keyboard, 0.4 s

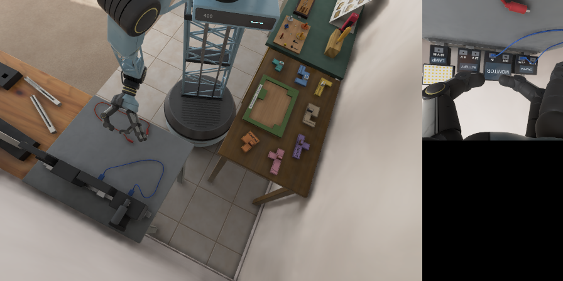R -295 985 413, -27 44 -86, 96 2 -28, 24, tips 0 -26 157, 30 120 161, 0 21 159, -30 121 161. Base. Camera 1113, 12 92 37, 99 -13 0

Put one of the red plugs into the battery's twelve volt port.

> d14 f6 w13 k3 e7 l14 z2
